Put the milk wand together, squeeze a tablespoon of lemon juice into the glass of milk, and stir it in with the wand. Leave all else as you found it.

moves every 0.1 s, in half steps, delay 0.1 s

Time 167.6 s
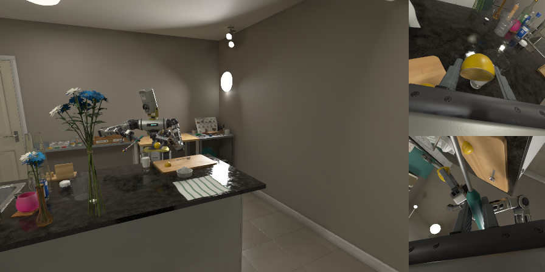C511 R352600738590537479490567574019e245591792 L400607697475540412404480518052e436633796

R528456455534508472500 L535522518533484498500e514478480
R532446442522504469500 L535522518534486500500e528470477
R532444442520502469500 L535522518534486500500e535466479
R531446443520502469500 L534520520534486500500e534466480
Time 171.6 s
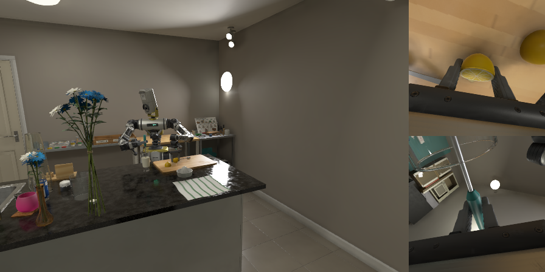C511 R383592681594476477524500597019e306605762 L434646720502600497414500448052e461605786

hold
hold
hold
hold
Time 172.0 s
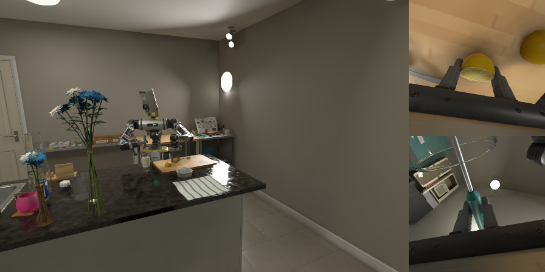C511 R383592681594476477524500597019e306605762 L434646720502600497414500448052e461605786

R500502500 L500500500500500500527
R501514499 L500502500
R501526496
R499520493
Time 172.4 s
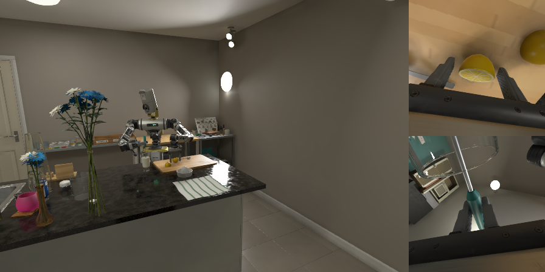C511 R383594681594476477524500597019e306606762 L434647720502600497414500448079e461605786

R493506496 L500496500
R489498503 L500482500
R489500509 L499464501
R497500514 L499446501
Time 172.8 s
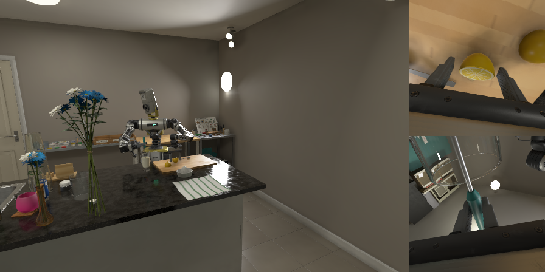C511 R381596681594476477524500597019e307606762 L434644720502600497414500448079e461605786

R507500516 L497436500500502500500e510460490
R514500508 L490440501493508499500e518454496
R518500501 L482450502484514499500e523466506
R517500494 L472460500479520499500e520482511
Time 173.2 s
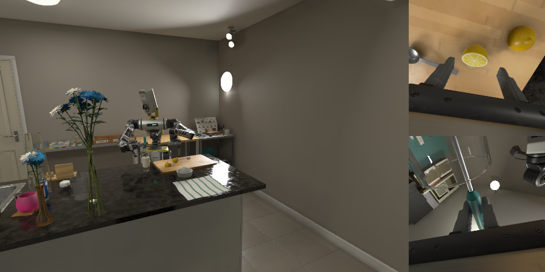C511 R383596683594476477524500597019e304608763 L432631720502600493412498452079e463597785

R510500484 L467466502475524500500
R500498483 L463468500473524499500
R493498484 L465468502473524499500
R486500492 L463468500473526499500
